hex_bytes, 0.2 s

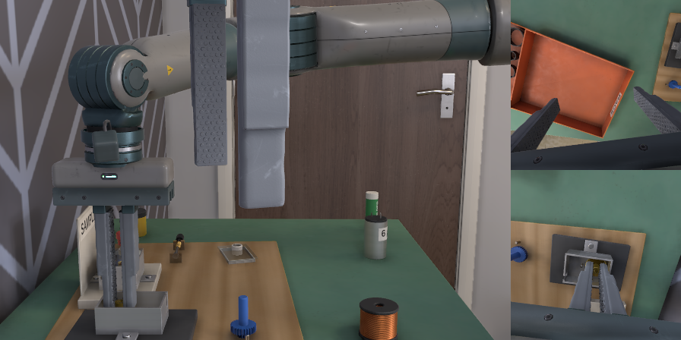R -161 281 684, 0 100 0, -100 0 1, 11. L -15 70 398, 0 100 0, -27 0 96, 128. Base. Camera 338, 0 18 98, 100 0 0

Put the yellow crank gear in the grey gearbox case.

8027FE80E8057F97FFCBE800800800800800800000800800800
